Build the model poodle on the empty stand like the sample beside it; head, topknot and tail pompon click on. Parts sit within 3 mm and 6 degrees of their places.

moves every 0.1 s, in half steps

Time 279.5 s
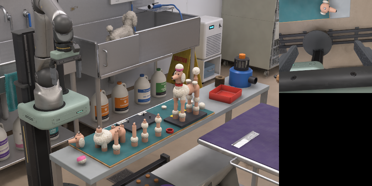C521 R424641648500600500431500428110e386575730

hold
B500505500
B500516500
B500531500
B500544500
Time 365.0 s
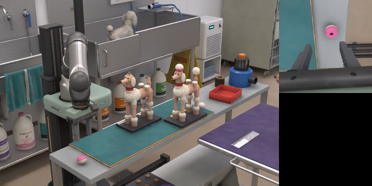C521 R442689609500600501432500426054e428616697

R488566482499518498500
R494548492
R499522498
R502508499
R501500502498500501500
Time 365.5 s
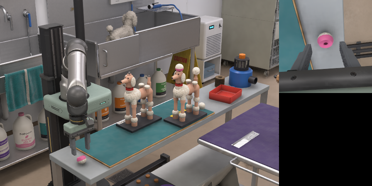C521 R440700606500600500427500432054e427621694

hold
R500498500
R499502498
R500512500
R500526500
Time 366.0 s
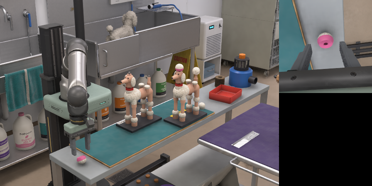C521 R440701606500600500427500432054e428621694

R500536500
R500542500
R500534500
R498522501
hold
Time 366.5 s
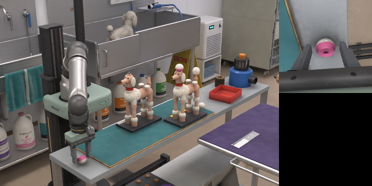C521 R440710607500600500427500432054e428624692

R500502500
R502500499500500500481
hold
hold
R500500500500500500497
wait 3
R500506500
R498510501
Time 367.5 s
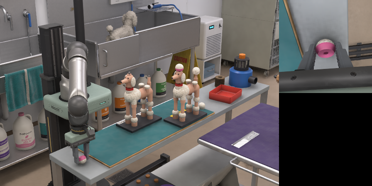C521 R440710606500600499427500432037e428624692

R494510508
R487510513
R486510517
R486510517503500500500
R484510518
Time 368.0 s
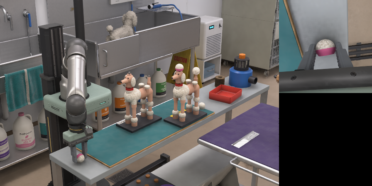C521 R437710609500600499427499432037e427620694

R485512520
R487512519
R487512519
R490512519
R488516520
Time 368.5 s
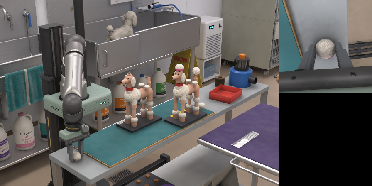C521 R433711613500600499426499432037e426616696

R488516520
R490512516
R495502509
R497496505501500502511
R498494501
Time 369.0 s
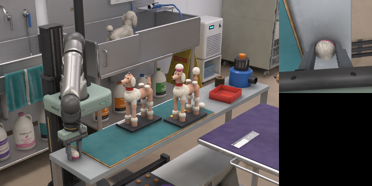C521 R431712616500600500427500432045e425614698

R499496498500500500500
hold
hold
hold
R499502498
R499502496500500500478
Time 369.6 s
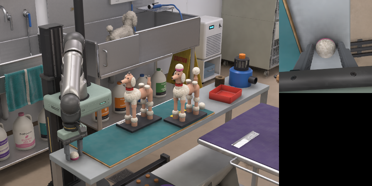C521 R431712616500600500427500432047e425614697

hold
R500502500
hold
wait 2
R500488500
R501470502
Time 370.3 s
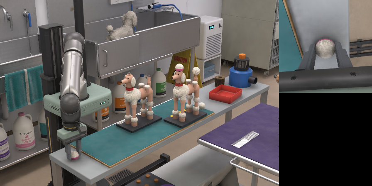C521 R431710616500600500427500432036e425614697

R506446508
R514426517
R525416531500502500500
R534416542
R544422550500504500500
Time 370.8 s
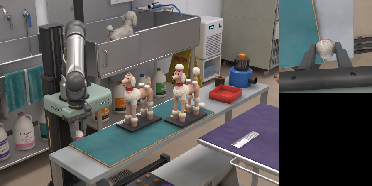C521 R437689623500600500426500433036e426603707

R550428557
R552432563503504500500
R552434563503504500500
R554436562
R554434562500502500500
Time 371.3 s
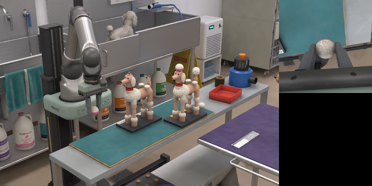C521 R452670641500600500424500436036e429591724

R552436563500504500500
R553436565500504500500
R553436565502504499500
R554434562
R554434562500502500500
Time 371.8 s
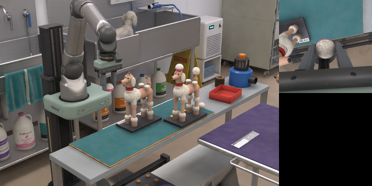C521 R467652658500600500421500438036e428583739

R555436564500504500500
R555438564501504502500
R555440564501504502500
R556452565
R552470563
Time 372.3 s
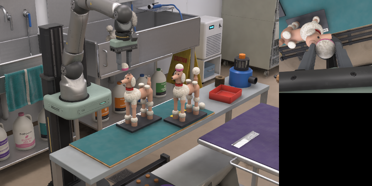C521 R482636677499600500419499441036e428580748

R536498543
R517520520
R505520506
hold
hold
hold
